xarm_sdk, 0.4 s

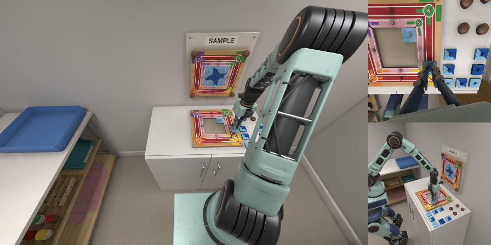R 478 -184 879, -2 0 -100, 26 -97 0, 11. Base. Camera -3 133 1509, 63 -1 -77, -2 -100 0
arm.set_servo_cartesian([477.8, -184.1, 879.3, -179.9, 0.9, 15.1])
arm.set_gripper_position(69)
base.move(0.0, 0.0, 0.0)

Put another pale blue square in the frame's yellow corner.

arm.set_servo_cartesian([490.3, -121.0, 866.6, -180.0, 0.4, 15.6])
arm.set_gripper_position(3)
